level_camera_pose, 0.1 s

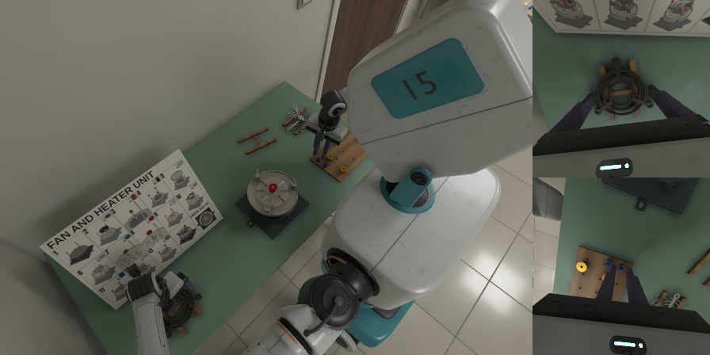R 199 935 673, 0 100 0, -82 0 57, 24. L -271 968 142, 0 100 0, 58 0 82, 125. Camera 1809, 0 85 52, 100 0 0
R550734418500600500418500557024 L432742286500600500558500582125

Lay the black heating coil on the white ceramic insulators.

L432742286500600500558500582100
